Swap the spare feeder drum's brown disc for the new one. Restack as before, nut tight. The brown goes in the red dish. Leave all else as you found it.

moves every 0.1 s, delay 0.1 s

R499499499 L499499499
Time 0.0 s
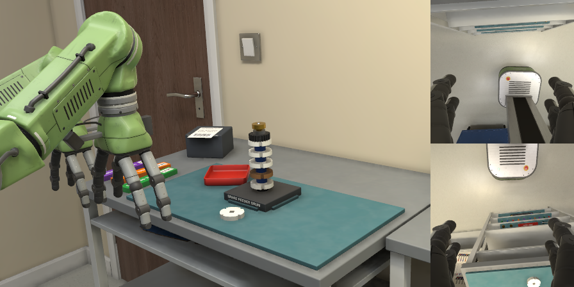C516 R462579447500600500436500577126t518426647i518574647m482574647r482426647e424544386 L422594510500600500564500423126t518574647i518426647m482426647r482574647e364549462

hold
L500501500501501500500
L501503501502503499500
L501504502503505499500
L502506503504506499500
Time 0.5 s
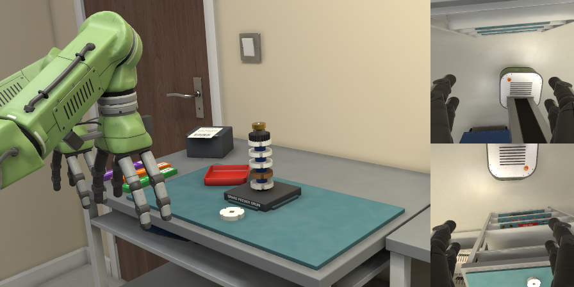C516 R462579447500600500436500577126t518426647i518574647m482574647r482426647e424544386 L422595510501600502561501421126t518574647i518426647m482426647r482574647e364550462

L503507504505508499500
L505508505506510498500e497513497
L506509505508512497500e496516496
L508510506509514497500e495516495
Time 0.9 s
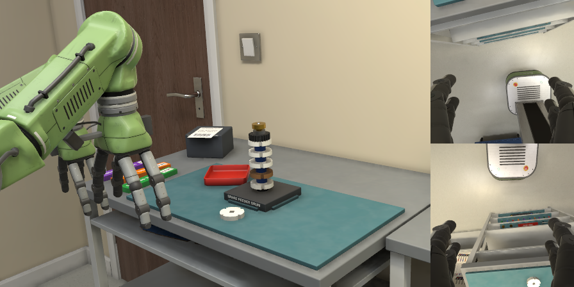C516 R462579447500600500436500577126t518426647i518574647m482574647r482426647e424544386 L424598512503600509551506414126t518574647i518426647m482426647r482574647e363553461

L510510506510516497500e494515494
R499500499 L512510506512517496500e493517493
L514509505513518495500e491518492
L516507505514519494500e489518492
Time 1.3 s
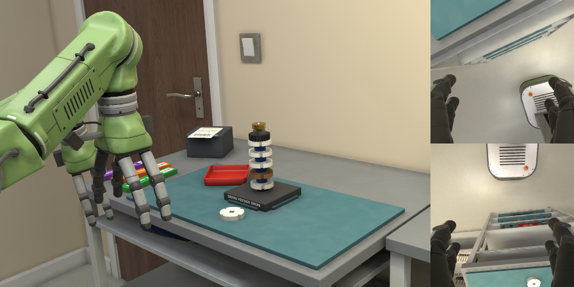C516 R462579447500600500436500577126t518426647i518574647m482574647r482426647e424544386 L429603516512597522531517407126t518574647i518426647m482426647r482574647e361560459

L518505503515520493500e488519491
L519501501516520492500e486518490
L520499498517522492500e483517489
L520498494519524491500e479516487
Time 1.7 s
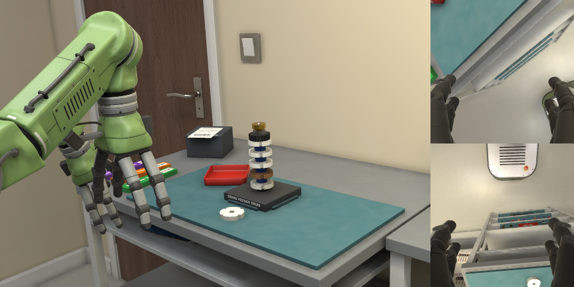C516 R462579447500600500436500577126t518426647i518574647m482574647r482426647e424544386 L439604517533587537503538408126t518574647i518426647m482426647r482574647e355569455

L519497489521526491500e474514485
L516494486522526491500e470510484
L512491487524524492500e469507484
L508486493527520492500e470504485
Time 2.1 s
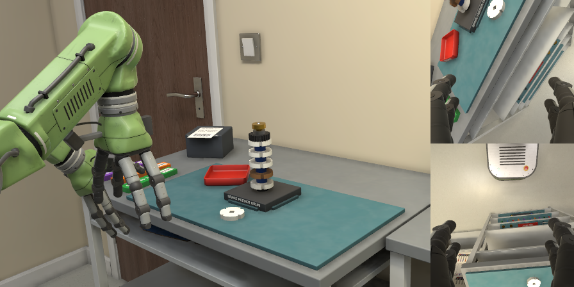C516 R462579447500600500436500577126t518426647i518574647m482574647r482426647e424544386 L446602513555571544481561423126t518574647i518426647m482426647r482574647e347573451

L507479500531516493500e475501488
L509469508535513493500e482500492
L513457513539510492500
L518445512543509491500
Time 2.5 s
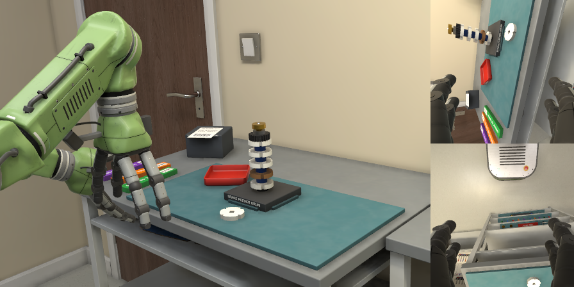C516 R461579447500600500436500577126t518426647i518574647m482574647r482426647e424544386 L451591514572541556476590464126t518574647i518426647m482426647r482574647e337574447

L524437506545509490500
L528432496545511490500
L531435483543514492500
L530443472541517494500
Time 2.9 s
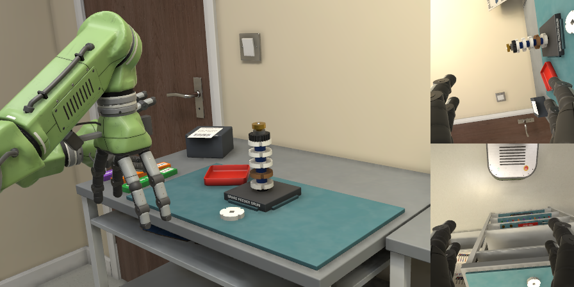C516 R462579447500600500436500577126t518426647i518574647m482574647r482426647e424544386 L463560513585488552493594533126t518574647i518426647m482426647r482574647e341576449

L528456465537520497500
L525471461533521502500e517497506
L521487461529522507500e515497506
L517502465525521512500e514497505
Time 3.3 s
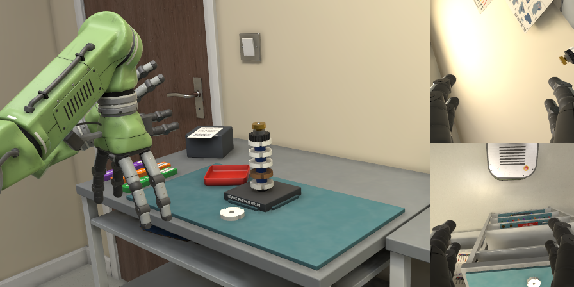C516 R462579447500600500436500577126t518426647i518574647m482574647r482426647e424544386 L473547499593470520507571570126t518574647i518426647m482426647r482574647e346576451

L513514471521519516500
L508525479519517520500
L503534487517514524500
L497538495515511526500
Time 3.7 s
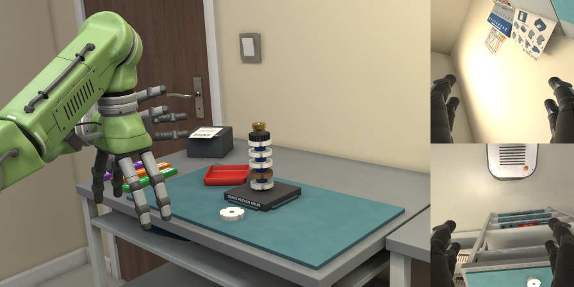C516 R462579447500600500436500577126t518426647i518574647m482574647r482426647e424544386 L478556486599495486514547587126t518574647i518426647m482426647r482574647e352574453

L492540501514508527500
L487538506514506526500
L484535510513505525500
L481531513513504524500
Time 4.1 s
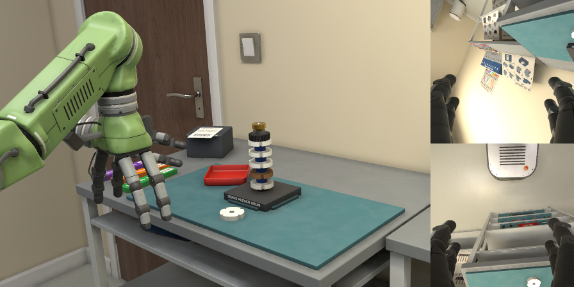C516 R462579447500600500436500577126t518426647i518574647m482574647r482426647e424544386 L473574488592534480509532594126t518574647i518426647m482426647r482574647e356573456

L479526514513504522500
L478521514513503521500
L479517513512503519500
L480513513511503516500
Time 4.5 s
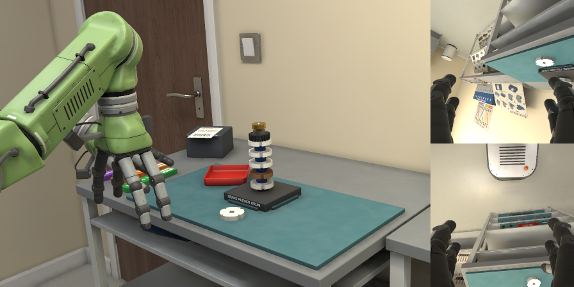C516 R462579447500600500436500577126t518426647i518574647m482574647r482426647e424544386 L465583494579559484506518598126t518574647i518426647m482426647r482574647e359571458

L481509512510503514500
L483506511509502512500
L486504509507502510500
L489503507505501507500
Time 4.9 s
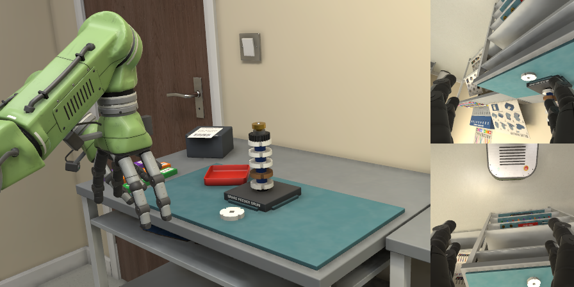C516 R462579447500600500436500577126t518426647i518574647m482574647r482426647e424544386 L457588500565575492508504600126t518574647i518426647m482426647r482574647e361570460

L492501505504501505500
L494501502503500503500
L497500500501500502500
hold
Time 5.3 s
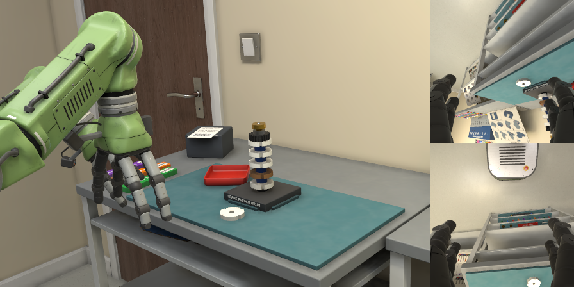C516 R462579447500600500436500577126t518426647i518574647m482574647r482426647e424544386 L455589502562579495508500600126t518574647i518426647m482426647r482574647e361570460

hold
hold
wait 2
L499499499
Le495487495
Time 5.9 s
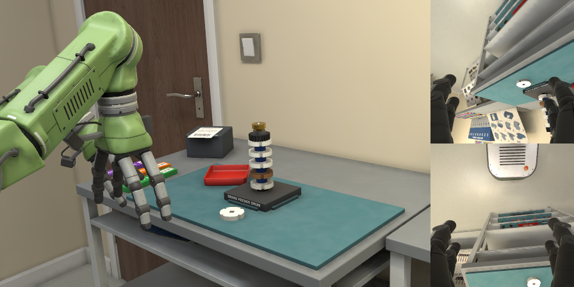C516 R462579447500600500436500577126t518426647i518574647m482574647r482426647e424544386 L455589502561579494509500600126t518574647i518426647m482426647r482574647e362569460

L499499499
Le495489496
Le496490496
hold
